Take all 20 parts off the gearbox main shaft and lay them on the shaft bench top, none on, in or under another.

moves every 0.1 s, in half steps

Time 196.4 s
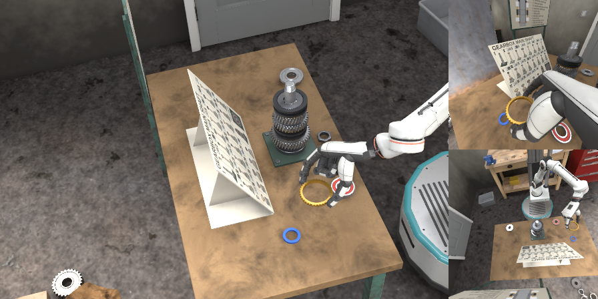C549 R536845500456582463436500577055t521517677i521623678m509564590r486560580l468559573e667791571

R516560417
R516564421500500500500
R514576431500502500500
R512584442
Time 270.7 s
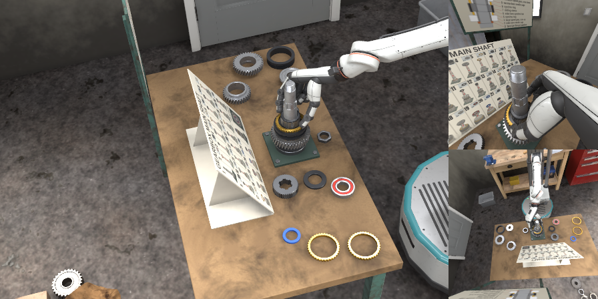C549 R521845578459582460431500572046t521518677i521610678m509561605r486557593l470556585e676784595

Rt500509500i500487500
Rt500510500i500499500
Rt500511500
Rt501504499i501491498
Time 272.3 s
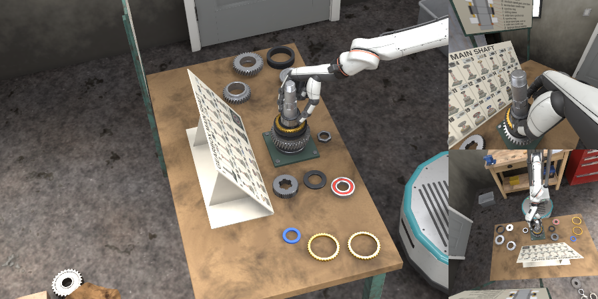C549 R521841578459582460431500572033t521528677i521601678m509562590r486559581l469559573e676784595

R503396501m500502499r499502498l500501499
R504384500
R504382500
R504382500
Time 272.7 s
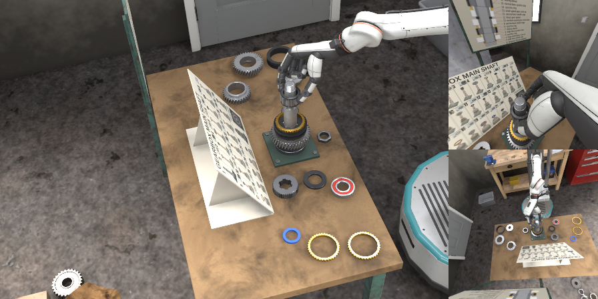C549 R521818578459582460431500572034t520528676i522601678m509564589r486561579l469560572e675784595

R503390501
R505408507
R512434519
R528462540
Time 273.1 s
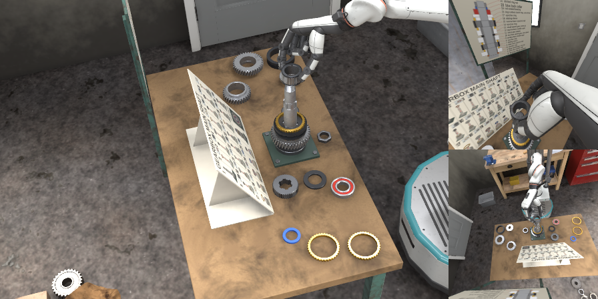C549 R522798580459582461431500572034t520528676i522601678m509564589r486561579l469560572e671786594

R541492559498502501500
R545528563498504501500
R543558560500504500500
R537584551502506499500t504532492
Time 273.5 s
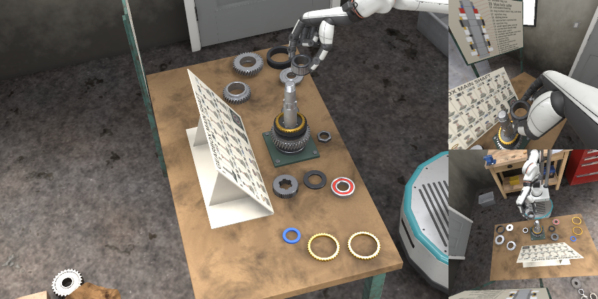C549 R531804593458582461432501573034t520528676i522601678m509564589r486561579l469560572e683782597

R531594541502506499500
R525598533500506500500
R522598532500506500500
R523598529502506499500
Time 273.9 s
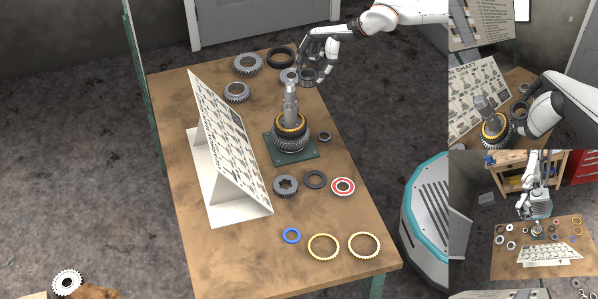C549 R536825601456581462435500576034t521527676i522601678m509564589r486561579l469560572e692781597

R524600531502506499500
R521600528500506500500
R520600526500506500500
R518604523501506497500
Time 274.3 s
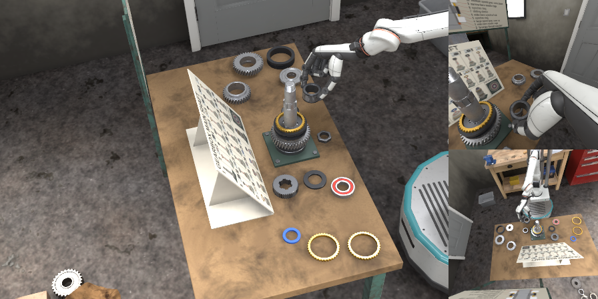C549 R540848607454581464438500579034t521527676i522601678m509564589r486561579l469560572e695781597

R514598518502506499500
R509592511t505533492
R504578505
R503552501
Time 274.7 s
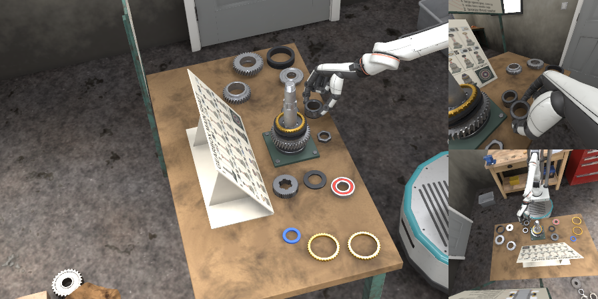C549 R542869609454582466440500580034t522527677i522601678m509564589r486561579l469560572e691781598

R503528501
R503508501
hold
hold
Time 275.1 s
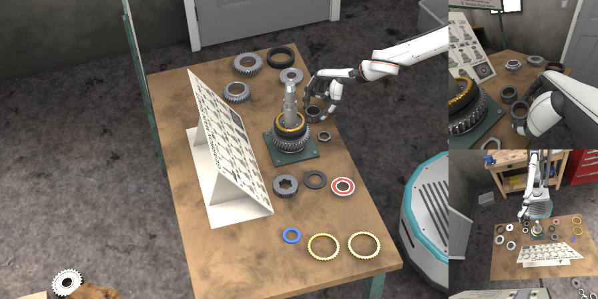C549 R542873609454582466440500580034t522527677i522600678m509564589r486561579l469560572e689782598

Rt501517497i502482496
Rt499500500i500500501
R501496502t500499500i500501500
R500492500t500499500i500501500
R499476498t501499500i500502500
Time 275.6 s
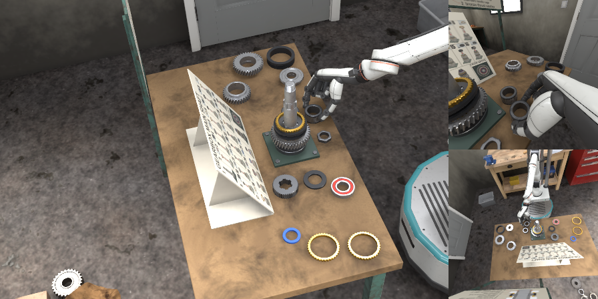C549 R542872610454582466440500580038t522524677i521603679m509564589r486561579l469560572e689782598

R499454492t501498500i500502500
R493430479500496500500t500493500i500510500m500498506r500500504l501498504
R482412464499492498500t499489500i500514499m500499508r500498505l500498504
R473408448499490498500t499486500i500517499m500500508r500497510l501497508
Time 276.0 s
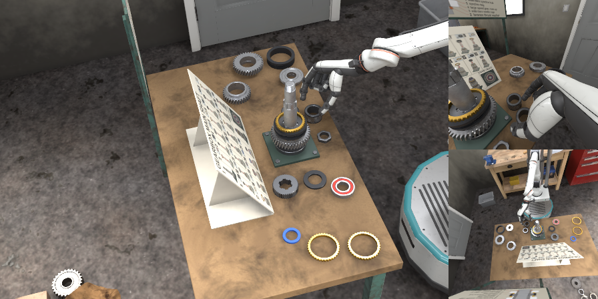C549 R540858605455582465438500579048t522518677i521612679m509563595r486560583l469558575e692781597

R465420434500488500500t500489500i500512500m500500508l500499505
R453442422500486500500t500495500i500507500m500499507r500500505l500500504
R445466419498488501500m500499506r500500503l501500502
R444498426498492501500r500500503l501500502
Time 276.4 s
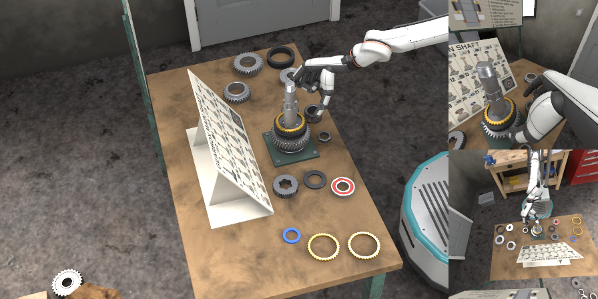C549 R531845589459582461432500573064t521508677i521624678m509562604r486558591l469557581e685782597

R447518438l501500502
R460524458r500500502l500500502
R477516477
R492506492l501499501
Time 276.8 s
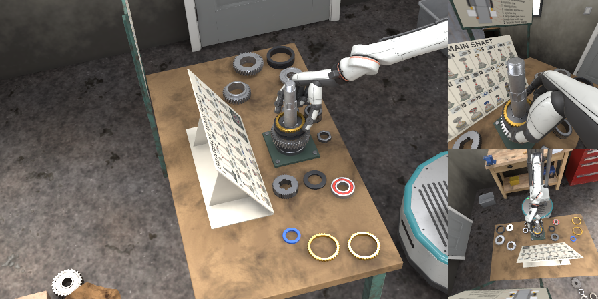C549 R522849579460582460430500572064t521508677i521625678m509562605r486558593l469556584e676784595

Rl501499501
hold
hold
Rt500502500i500498500
Rt500504500i500495500
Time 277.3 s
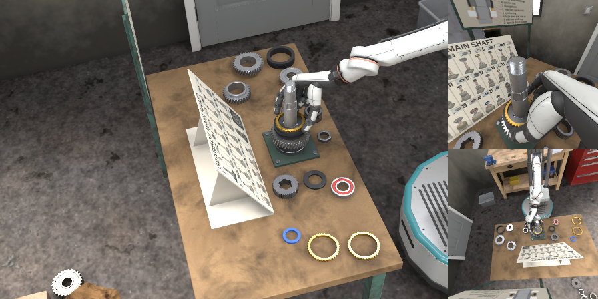C549 R521849578459582460431500572062t521509677i521623678m509562605r486557594l470555584e676784595

hold
Rt500504500i500495500
Rt500502500i500497500
Rt500509500i500491500m500500497r500500497l500500498
Rt501515499i501484499m500500495r500500496l501500496
Rt501517499i502483499r500500496l501501496
Rt501519499i502481499m500500495r500500496l501501496
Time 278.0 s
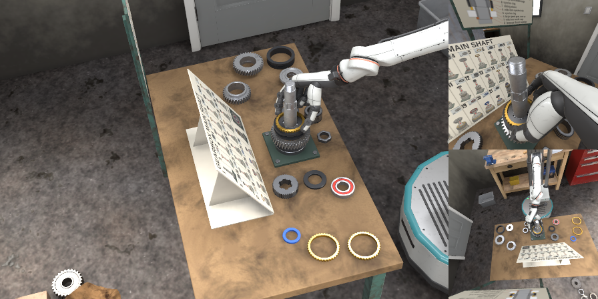C549 R521849579459582460431500572056t522513677i522619678m509562601r486557590l470556581e676784595

Ri501481499m500500496r500500496l501501496
Rm500500496r500501496
Rm500500496r500501496l500501497
Rm500500496r500501496l500501497
